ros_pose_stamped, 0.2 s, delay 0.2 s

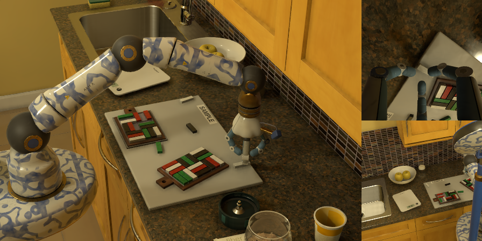R 634 -126 36, -1 0 -100, -100 -4 1, 28, tips 0 -22 132, 19 11 132, -19 11 132. Base. Camera 12 -1372 1056, 27 79 -54, 94 -33 -1
pose: {position: {x: 0.6343, y: -0.1262, z: 0.0363}, orientation: {x: 0.722, y: -0.692, z: -0.004, w: 0.004}}
gripper: {position: 0.0276}
thumb: {thumb_x: 0.0000, thumb_y: -0.0217, thumb_z: 0.1322}
index: {index_x: 0.0192, index_y: 0.0106, index_z: 0.1324}
middle: {middle_x: -0.0187, middle_y: 0.0111, middle_z: 0.1325}
base: {forward: 0.0000, left: 0.0000, turn_left: 0.000}

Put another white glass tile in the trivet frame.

pose: {position: {x: 0.6387, y: -0.1331, z: 0.0326}, orientation: {x: 0.706, y: -0.708, z: 0.001, w: 0.003}}
gripper: {position: 0.0275}
thumb: {thumb_x: 0.0000, thumb_y: -0.0214, thumb_z: 0.1322}
index: {index_x: 0.0187, index_y: 0.0104, index_z: 0.1324}
middle: {middle_x: -0.0183, middle_y: 0.0107, middle_z: 0.1326}
base: {forward: 0.0001, left: -0.0001, turn_left: 0.000}
